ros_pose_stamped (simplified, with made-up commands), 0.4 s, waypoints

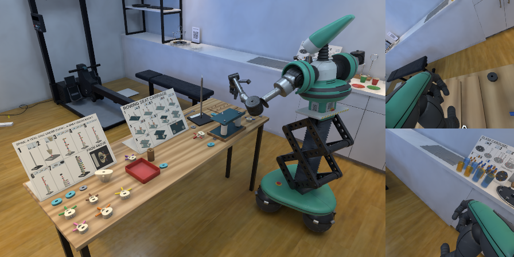R 547 -363 170, 27 22 -94, 64 -77 1, 34, tips 16 13 110, 15 80 110, 6 44 74, -10 40 66, -21 39 60. L 478 310 133, 0 0 -100, -70 71 0, 12, tips 17 -28 106, 18 -67 107, 7 -43 74, -10 -40 66, -21 -39 59. Base. Camera -1009 1512 940, 76 -43 -49, -49 -87 1
right_pose: {position: {x: 0.5468, y: -0.3627, z: 0.1697}, orientation: {x: -0.926, y: -0.334, z: -0.166, w: 0.057}}
right_gripper: {position: 0.0339}
right_thumb: {thumb_x: 0.0155, thumb_y: 0.0129, thumb_z: 0.1097}
right_index: {index_x: 0.0152, index_y: 0.0800, index_z: 0.1103}
right_middle: {middle_x: 0.0061, middle_y: 0.0438, middle_z: 0.0744}
right_ring: {ring_x: -0.0100, ring_y: 0.0400, ring_z: 0.0659}
right_little: {little_x: -0.0210, little_y: 0.0393, little_z: 0.0596}
left_pose: {position: {x: 0.4784, y: 0.3102, z: 0.1334}, orientation: {x: 0.379, y: -0.925, z: -0.002, w: 0.002}}
left_gripper: {position: 0.0123}
left_thumb: {thumb_x: 0.0169, thumb_y: -0.0277, thumb_z: 0.1061}
left_index: {index_x: 0.0176, index_y: -0.0667, index_z: 0.1071}
left_middle: {middle_x: 0.0065, middle_y: -0.0431, middle_z: 0.0739}
left_ring: {ring_x: -0.0096, ring_y: -0.0402, ring_z: 0.0660}
left_little: {little_x: -0.0214, little_y: -0.0391, little_z: 0.0594}
base: {forward: 0.0000, left: 0.0000, turn_left: 0.000}

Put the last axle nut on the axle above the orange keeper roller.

right_pose: {position: {x: 0.5466, y: -0.3627, z: 0.1690}, orientation: {x: -0.926, y: -0.334, z: -0.166, w: 0.057}}
right_gripper: {position: 0.0348}
right_thumb: {thumb_x: 0.0156, thumb_y: 0.0130, thumb_z: 0.1097}
right_index: {index_x: 0.0152, index_y: 0.0799, index_z: 0.1102}
right_middle: {middle_x: 0.0063, middle_y: 0.0437, middle_z: 0.0748}
right_ring: {ring_x: -0.0100, ring_y: 0.0401, ring_z: 0.0652}
right_little: {little_x: -0.0215, little_y: 0.0393, little_z: 0.0589}
left_pose: {position: {x: 0.4785, y: 0.3194, z: 0.1181}, orientation: {x: 0.341, y: -0.940, z: 0.000, w: 0.002}}
left_gripper: {position: 0.0121}
left_thumb: {thumb_x: 0.0170, thumb_y: -0.0282, thumb_z: 0.1055}
left_index: {index_x: 0.0176, index_y: -0.0653, index_z: 0.1066}
left_middle: {middle_x: 0.0065, middle_y: -0.0432, middle_z: 0.0735}
left_ring: {ring_x: -0.0096, ring_y: -0.0402, ring_z: 0.0661}
left_little: {little_x: -0.0207, little_y: -0.0391, little_z: 0.0581}
base: {forward: -0.0001, left: 0.0001, turn_left: -0.001}
